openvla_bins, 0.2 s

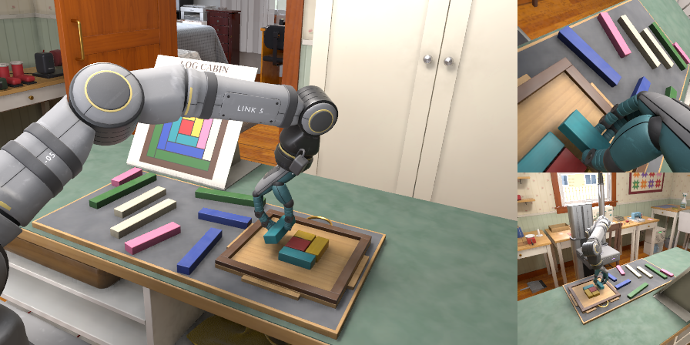R 36 92 810, 25 94 25, -86 9 50, 20, tips 14 23 105, 18 55 105, 3 56 105. Base. Camera 466, 4 -92 -39

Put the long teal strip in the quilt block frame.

128 139 133 119 127 124 16 128 128 128 128 128 128 128 128 128 128 128 128
